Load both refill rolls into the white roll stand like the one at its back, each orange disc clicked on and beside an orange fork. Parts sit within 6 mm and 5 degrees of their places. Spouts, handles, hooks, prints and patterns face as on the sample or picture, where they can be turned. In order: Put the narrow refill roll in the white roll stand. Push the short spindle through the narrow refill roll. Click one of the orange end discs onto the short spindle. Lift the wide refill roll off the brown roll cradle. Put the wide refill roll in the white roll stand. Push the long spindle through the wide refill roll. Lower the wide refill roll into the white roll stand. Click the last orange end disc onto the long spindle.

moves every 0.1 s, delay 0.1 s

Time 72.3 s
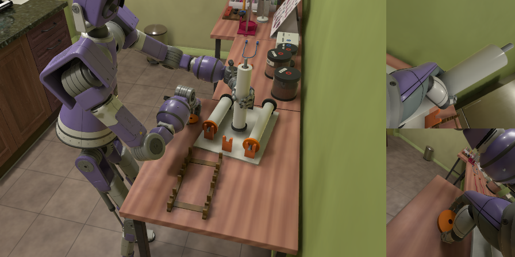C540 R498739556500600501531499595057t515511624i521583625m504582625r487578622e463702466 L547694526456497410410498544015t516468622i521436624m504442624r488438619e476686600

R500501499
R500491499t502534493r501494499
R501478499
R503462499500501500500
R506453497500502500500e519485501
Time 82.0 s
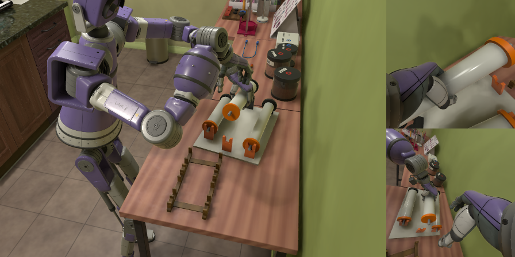C540 R534653491500600500578500562082t515498624i521595626m504595625r488595622e482649426 L550711536495599490407499537014t516468622i521436623m504442624r488438619e486658612

L500519501510500495500
L500516501506500497500
L499509500503500498500
Lt502480494m500499500r500503499
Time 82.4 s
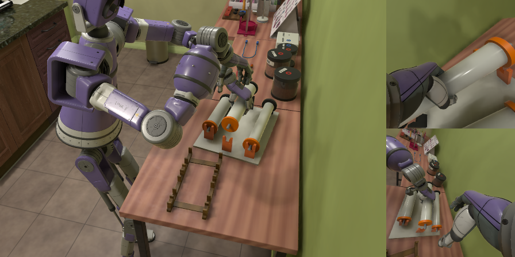C540 R534653491500600500578500562082t515498624i521595626m504595625r488595622e482649426 L550717536500600498407500538014t516468622i521436623m504442624r488438619e487661610

L500498500
hold
L500499501m500504498
L500504501501500500500
L500511501502501500500e501501497
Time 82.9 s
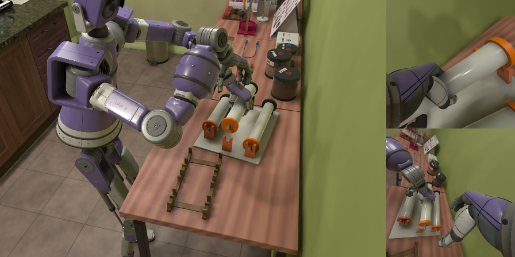C540 R534653491500600500578500562082t515498624i521595626m504595625r488595622e482649426 L551717536500600498407500538014t516469622i521436623m504443623r488438619e487661609

L500515500e501503497
L500516500e500506497
L499517500e499508497
L500516500e498508497
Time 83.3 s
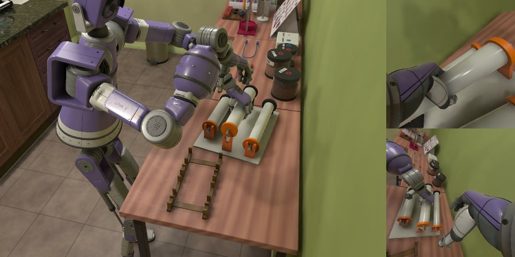C540 R534654491500600500578500562082t515498624i521595626m504595625r488595622e482649426 L551724537499600499408499538014t516469622i521437623m504443623r488438619e486664608

L500516500e499508496
L499517500e499508496
L499515500e499507497
L500511500e499505497
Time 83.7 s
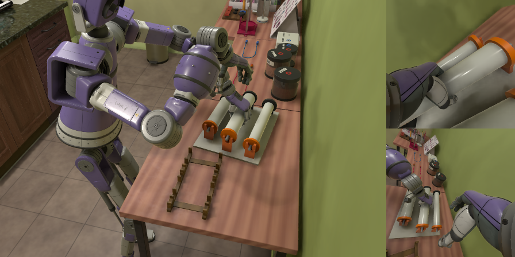C540 R534653491500600500578500562082t515498624i521595626m504595625r488595622e481649426 L550732537499600499408500538014t516469622i521437623m504443623r488438619e486667607

L500505499t501480493m500501499e500503498
Le500500499
hold
hold
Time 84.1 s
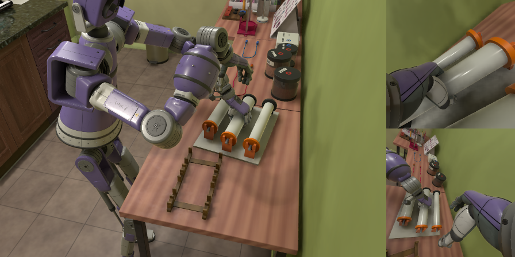C540 R534653491500600500578500562082t515498624i521595626m504595625r488595622e481649426 L551734537500600499408500538013t515468622i521437623m504443622r488438619e486668606

L500501500t501485496i500511497r500502499
Lt500495499i500504499r500501500
Lt500501500i500499500m500499500r500499500
Lm500498500r500499500
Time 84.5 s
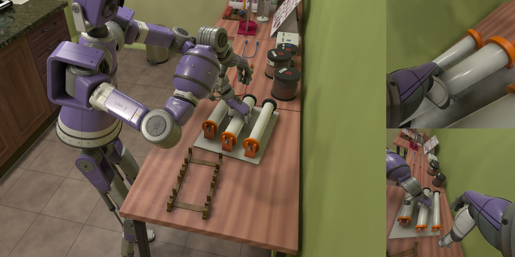C540 R534654491500600500578500562082t515498624i521595626m504595625r488595622e481649426 L551735537499600499408500538016t515471622i521435623m504443622r488437619e486668606

Lt500501500i500499500m500498500r500498500
Lt500501500i500498500m500497500r500498500
Lt500505500i500494500m500492501r500493501
Lt500514501i500485501m500482502r500490502
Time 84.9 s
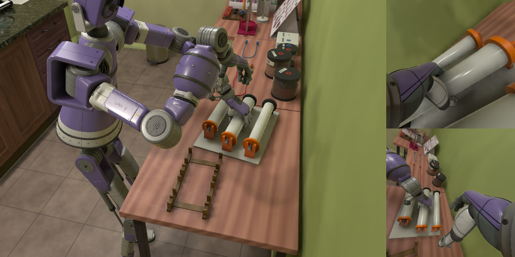C540 R534653491500600500578500562082t515498624i521595626m504595625r488595622e481649426 L551735536500600499408500538021t515472622i521432624m504440622r488435619e486668606

Lt500521502i500480502m500483503r500481502
Lt500518502i500483502m500480502r500482501
Li500492501m500486501
Li500499500r500494500
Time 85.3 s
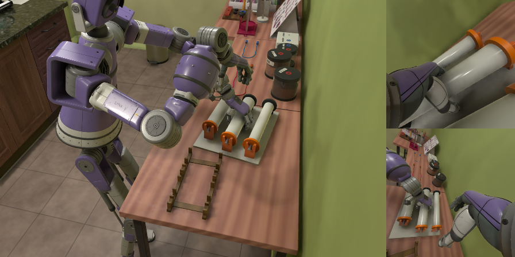C540 R534654491500600500578500562082t515498624i521595626m504595625r488595622e481649426 L551735536500600499408500538064t515493625i521411626m504417625r487414621e486668606

hold
hold
hold
hold
L500491500
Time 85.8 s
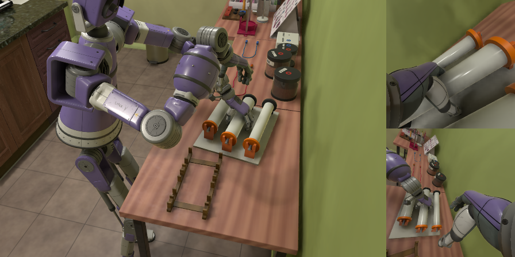C540 R534654491500600500578500562082t515498624i521595626m504595625r488595622e481649426 L551735537500600499408500538069t515495625i521412626m504412625r487411621e486668606

L500480500
L500468500
L500462500
L501457500
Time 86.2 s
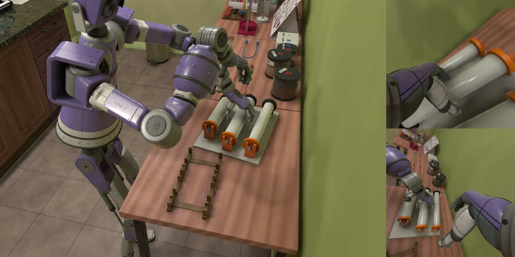C540 R534653491500600500578500562082t515498624i521595626m504595625r488595622e481649426 L550723537500600499408500538069t515495625i521412626m504412625r487411621e486663608

L501455500e505477506
L500461500
L500468500
L500477500
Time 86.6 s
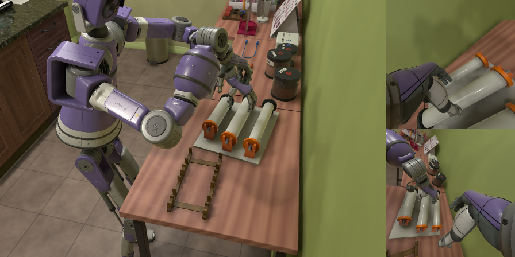C540 R534654491500600500578500562082t515498624i521595626m504595625r488595622e481649426 L551706537500600499408500538069t515495625i521412626m504412625r487411621e488655610

L500484500
L500492500
L500497500
hold
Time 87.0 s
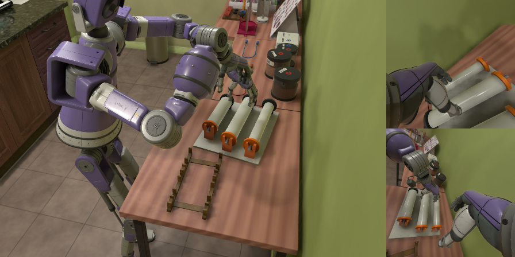C540 R534653491500600500578500562082t515498624i521595626m504595625r488595622e481649426 L551702537500600499408500538069t515495625i521412626m504412625r487411621e488653611

hold
hold
hold
hold
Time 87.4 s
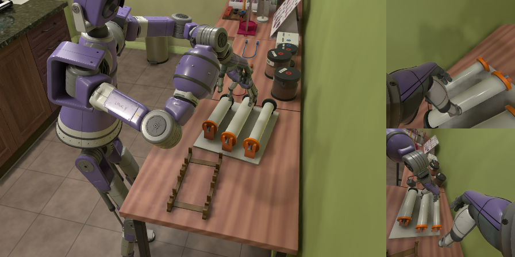C540 R534653491500600500578500562082t515498624i521595626m504595625r488595622e481649426 L551702537500600499408500538069t515495625i521412626m504412625r487411621e488653611

hold
hold
hold
hold
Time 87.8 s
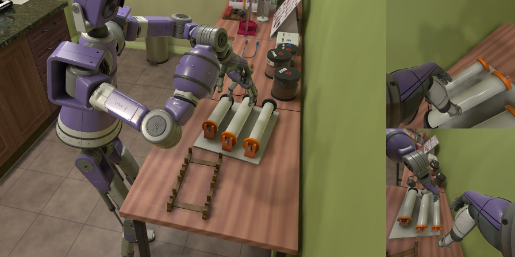C540 R534653491500600500578500562082t515498624i521595626m504595625r488595622e481649426 L551702537500600499408500538069t515495625i521412626m504412625r487411621e488653611

done
